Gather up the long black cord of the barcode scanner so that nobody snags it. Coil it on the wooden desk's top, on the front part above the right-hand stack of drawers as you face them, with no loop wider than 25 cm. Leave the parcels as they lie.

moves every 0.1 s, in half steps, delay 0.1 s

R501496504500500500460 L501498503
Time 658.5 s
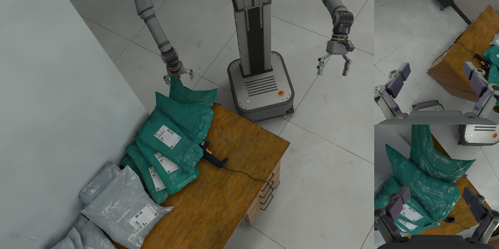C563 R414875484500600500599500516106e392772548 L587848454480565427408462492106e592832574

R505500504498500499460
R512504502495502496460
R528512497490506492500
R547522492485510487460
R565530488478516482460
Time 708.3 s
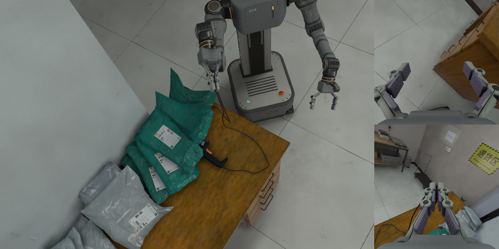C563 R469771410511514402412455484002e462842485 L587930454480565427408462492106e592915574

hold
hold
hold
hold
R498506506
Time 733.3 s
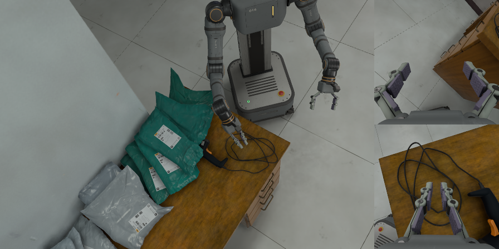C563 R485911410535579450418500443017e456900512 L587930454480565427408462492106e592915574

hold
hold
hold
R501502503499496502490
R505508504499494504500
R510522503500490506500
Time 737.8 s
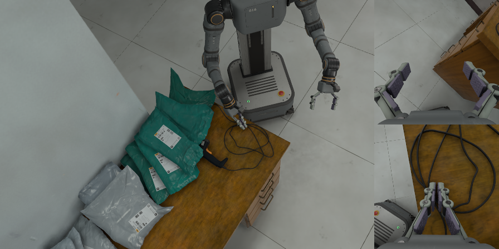C563 R485927442535581452425494434004e446913542 L587930454480565427408462492106e592915573

R492500480
R492498461
R492498447
R491498442
R492498441
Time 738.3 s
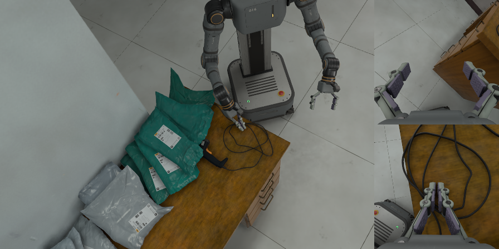C563 R484927437536581453425495434004e447912537 L587930454480565427408462492106e592915573

R494498441
R494498441
R494498441
R491498442
R491498442
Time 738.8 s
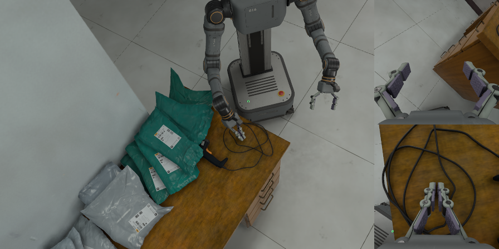C563 R482927422536581454425495434004e451907523 L587930454480565427408462492106e592915573

R491498442
R494498441
R494498441
R494498441
R493498443
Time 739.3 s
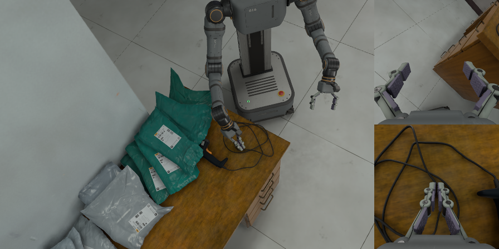C563 R481927410536581454425495434004e453901515 L587930454480565427408462492106e592915574

R493498443
R491498442
R492500441
R491498442
R496498448
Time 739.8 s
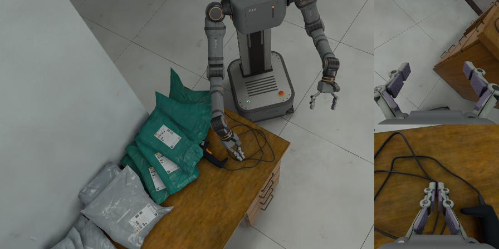C563 R479927395536581454425495434004e458888501 L587930454480565427408462492106e592915574

R499494460
R503482478
R508466496
R510440514
R511422523
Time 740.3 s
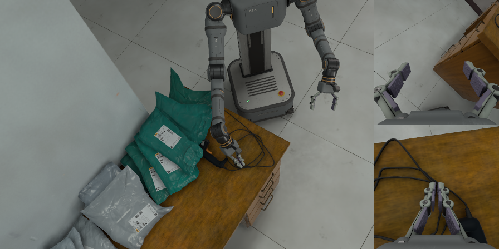C563 R480924388536581453425495434004e459883497 L587930454480565427408462492106e592915574

R508412521
R505416516
R503434509
R502454507
hold
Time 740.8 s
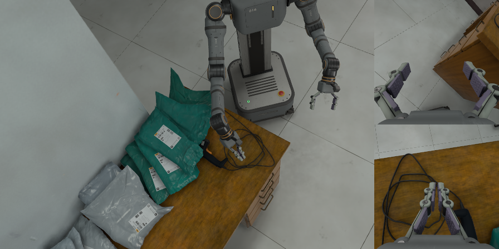C563 R481908391535581453425494434004e459883497 L587930454480565427408462492106e592915574

hold
R499496502
hold
hold
R513500504499502497500
R527504507499504497500
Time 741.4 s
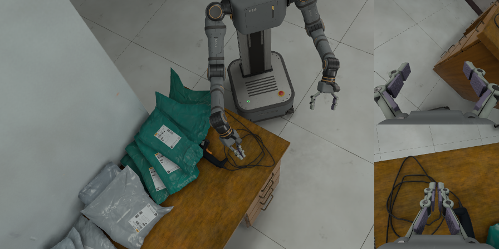C563 R482906392536581453425495434004e459883497 L587930454480565427408462492106e592915574

R555514512497508495500
R577520517496512494500
R594524520494514492500
R603524521494514492500
R604526522495512490500
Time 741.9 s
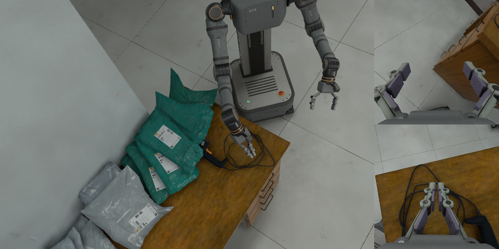C563 R496910394535578448420496440004e466888501 L587930454480565427408462492106e592915574

R604526522494512492500
R603526521496512492500
R601528520496510494500
R591534519497508495500
R575542516497506495500
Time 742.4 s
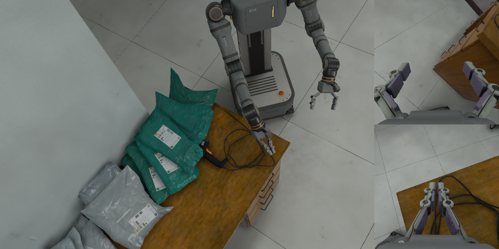C563 R522917399535574442414499448004e484894509 L587930454480565427408462492106e592915574

R547548511
R520550504
R494540494
R473526485
R461510479
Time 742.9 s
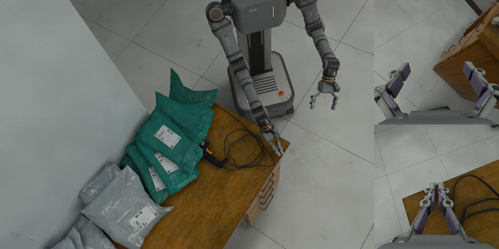C563 R526927399535573441414500450004e486895511 L587930454480565427408462492106e592915574

R456500475
R452498474
R452498472
R452498472
R452498472
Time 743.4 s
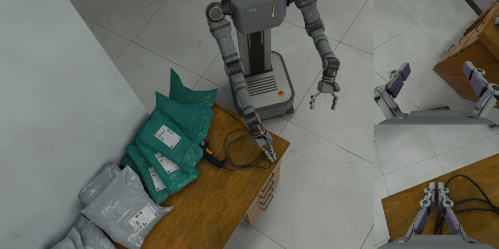C563 R516927392535573441414500449004e479892505 L587930454480565427408462492106e592915574

R452498472
R452498472
R452498472
R456496475
R470490484
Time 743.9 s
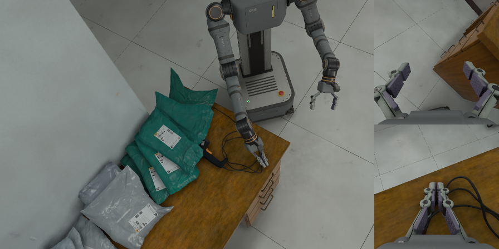C563 R506927386535573441414500449004e474886500 L587930454480565427408462492106e592915574

R485478493
R499452502
R506428506
R506410506
R499406502
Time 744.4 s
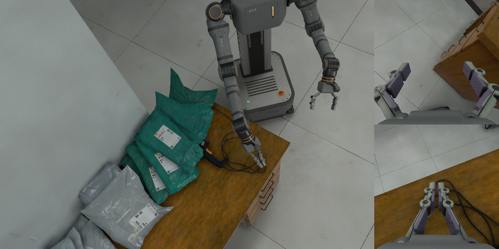C563 R505919385535573441414500450004e473885499 L587930454480565427408462492106e592915574

R494422498
R492446499
R496470501
hold
hold
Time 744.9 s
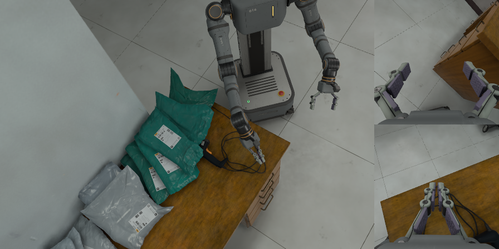C563 R504906385535573441414500450004e473882497 L587930454480565427408462492106e592915574

hold
R494504511500498500500
R486514523501496503500
R471530543503494503500
R461542561505492504500
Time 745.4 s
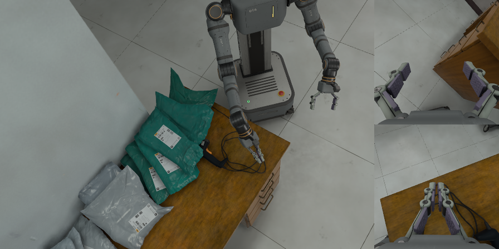C563 R502908388535574442415500448004e471886499 L587930454480565427408462492106e592915574

R456554570506492502500
R458560570506492502500
R467566556
R481566540
R493558527502498501500
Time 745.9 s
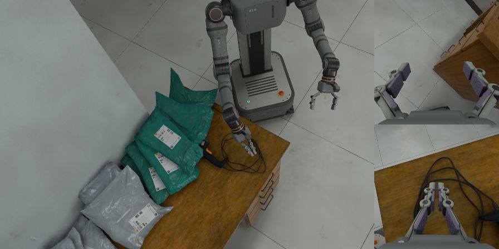C563 R494920400536576446417500444004e465897508 L587930454480565427408462492106e592915574

R506542525
R517522533
R522510541
R527502547
R529500547
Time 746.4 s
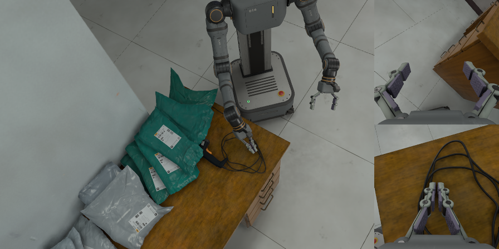C563 R497927408537576447417500444004e465904517 L587930454480565427408462492106e592915574

R529498547
R529498547
R529498547
R529498547
R527498545
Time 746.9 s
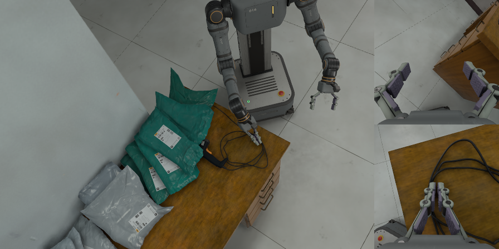C563 R503927418537576447417500444004e469908524 L587930454480565427408462492106e592915574

R524496542500500500500
R513484525
R504468508
R496442494
R495420490
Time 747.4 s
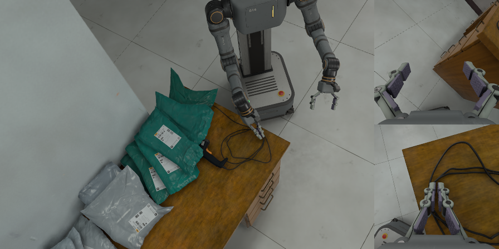C563 R507924424536576447417500444004e474911529 L587930454480565427408462492106e592915574

R497404497
R501402504
R503420509
R503444509
R501470504
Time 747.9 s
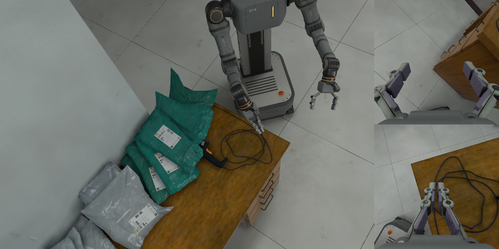C563 R506905423536576447417500444004e475906522 L587930454480565427408462492106e592915574

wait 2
R499498502
hold
R499498502500500500522
R500498500499498502500
R501500498498494506500
R504500495496486511500
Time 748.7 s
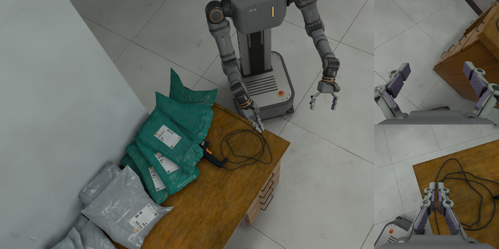C563 R507903424536577447418500443004e476905520 L587930454480565427408462492106e592915574

R505502491494480517500
R506502487493476523500
R506504487491472527500
R507504485491470527500
R507504485491468527500
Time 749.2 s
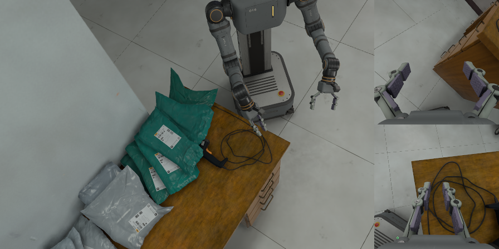C563 R508904421533580449430484430026e479902517 L587930454480565427408462492106e592915574

R507504485491468529500
R507502485491468529500
R507504485491468529500
R508502484491468529500
R507504485491468529500
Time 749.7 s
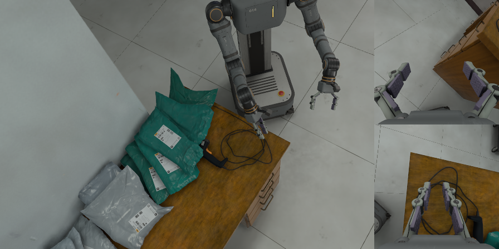C563 R510905417528583451455466417026e482899514 L587930454480565427408462492106e592915574

R507502485491470529500
R507504485491470527500
R509504486491470527500
R507504485491468529500
R507504485491468529500
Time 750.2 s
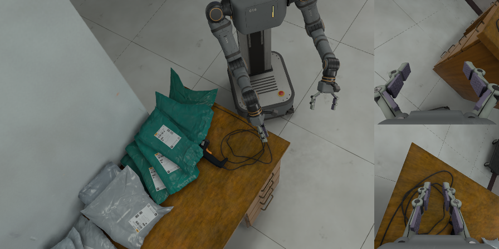C563 R512906413522585451482455413026e485896512 L587930454480565427408462492106e592915574

R507502485491468529500
R509502486491468529500
R509504486491468529500
R507504485491468529500
R507504485491470527500
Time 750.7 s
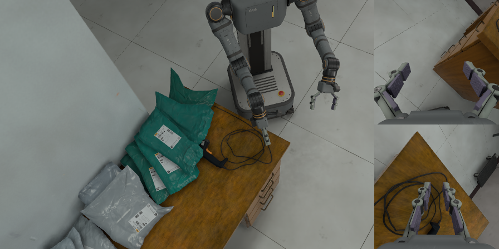C563 R514908409514585450518448416026e489893510 L587930454480565427408462492106e592915574

R507504485491468527500
R507504485493468527500
R505504485493468529500
R505502485493468527500
R507504485491466527500
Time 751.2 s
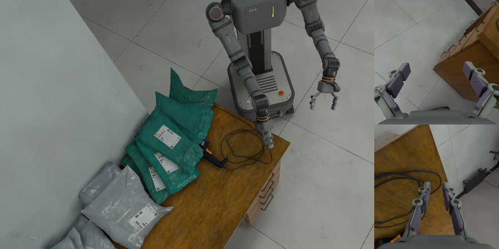C563 R516909406509585448546450427026e491891509 L587930454480565427408462492106e592915574

R508504484492466525500
R508506484492468525500
R506508481492470525500
R505516478493474523500
R504526474494480519500
